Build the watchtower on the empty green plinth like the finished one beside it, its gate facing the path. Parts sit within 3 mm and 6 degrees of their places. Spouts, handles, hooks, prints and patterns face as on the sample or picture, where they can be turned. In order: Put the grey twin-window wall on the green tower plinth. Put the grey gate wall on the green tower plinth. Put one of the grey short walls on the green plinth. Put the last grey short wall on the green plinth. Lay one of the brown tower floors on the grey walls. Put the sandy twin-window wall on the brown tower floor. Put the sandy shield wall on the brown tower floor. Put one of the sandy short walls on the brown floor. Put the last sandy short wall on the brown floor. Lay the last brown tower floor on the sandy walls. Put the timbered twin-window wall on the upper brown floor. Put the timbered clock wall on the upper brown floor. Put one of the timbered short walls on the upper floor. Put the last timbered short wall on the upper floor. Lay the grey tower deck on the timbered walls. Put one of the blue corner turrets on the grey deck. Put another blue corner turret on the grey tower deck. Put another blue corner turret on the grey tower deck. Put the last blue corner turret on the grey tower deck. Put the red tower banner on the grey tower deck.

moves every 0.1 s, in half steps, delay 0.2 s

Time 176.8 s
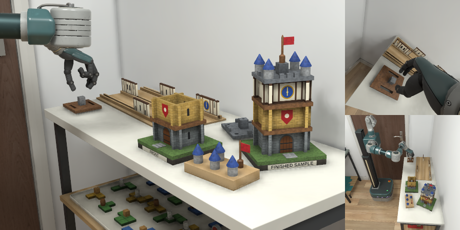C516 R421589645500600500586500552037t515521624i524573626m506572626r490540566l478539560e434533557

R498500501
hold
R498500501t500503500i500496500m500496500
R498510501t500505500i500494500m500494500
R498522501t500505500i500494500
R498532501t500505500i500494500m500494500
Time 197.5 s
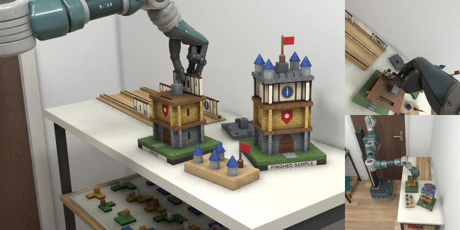C516 R504562547499600496582503557009t515534624i524558625m506558625r490543556l478542551e419522487

R502458524t500496500r500499504
R510478551r500497504l501498504
R516504574500502500500r500499505
R519528592l501499503
R521540598502504499500e538502568
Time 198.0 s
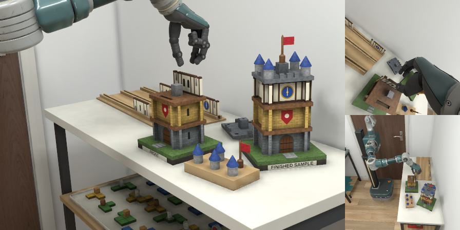C516 R506554554499600497582503557027t515526624i524568625m506568625r490540562l478540556e424521494

R521546603502506499500r500500502l500500502
R523544602503506498500r500500501
R523548602
R522548600502504499500
R522548600502506499500
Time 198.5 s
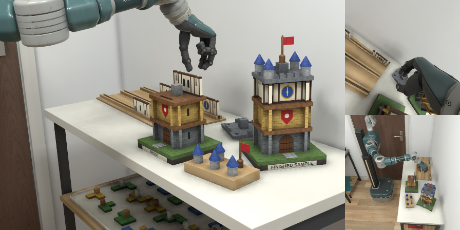C516 R512564579499600498584502554027t515526624i524568625m506568625r490540566l478539560e433523513

R521550598
R518556586503504496500
R512560571
R508552543
R503540521
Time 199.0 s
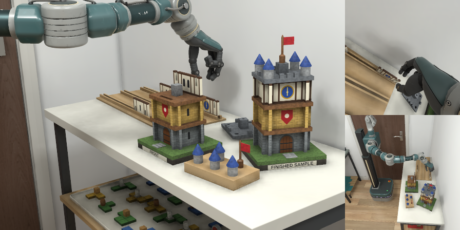C516 R518578604499600499586501551027t515526624i524568625m506568625r490540566l478539560e437529537

R498520505
hold
hold
hold
hold
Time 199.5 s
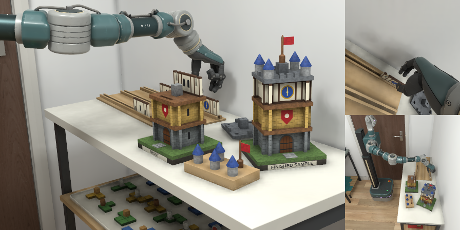C516 R520586608500600500586500551027t515526624i524568625m506568625r490540566l478539560e436532541

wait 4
R496508500t500505500i500496500m501496500e498502505
R496520500e500504509
R496526500t500505500i500496500m500496500
R497526499t500504500i500496500m500496500
R496522500t500504500i500496500m500496500
R496516500t500504500i500496500m500496500
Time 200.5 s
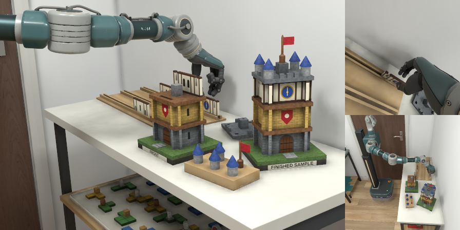C516 R519590608500600499586500551018t515531624i524564625m506564625r490540566l478539560e436533541

Rt500504500i500495500m500496500
Rt500504500i500495500m500496500
Rt500505500i500495500m500496500
Rt500505500i500495500m500496500
Rt500500499i499500500m500495500
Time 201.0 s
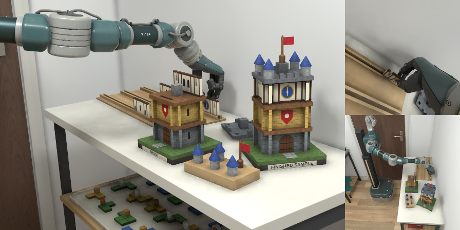C516 R519593608500600500586500551006t515536625i524557625m506557625r490540566l478539560e436534541

Rt500505498i499498499m500499499
R496496500t501510496i499496498m499498498r500501498l501500498
R496482500t501513496i499495498m499497498r500500497
R496462500r500500497l501500497
R496436497m500496498r500500497
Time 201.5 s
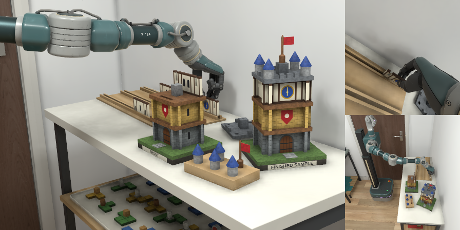C516 R519592608500600499586500551003t515538624i524556625m506556625r490540565l479539559e436534541

R496414493t501510497i499494498m500495497r500500497l501500497
R496398484r500500497
R494392473
R494396457501500497500r500500497l500500498
R494406439504498495500e494460439
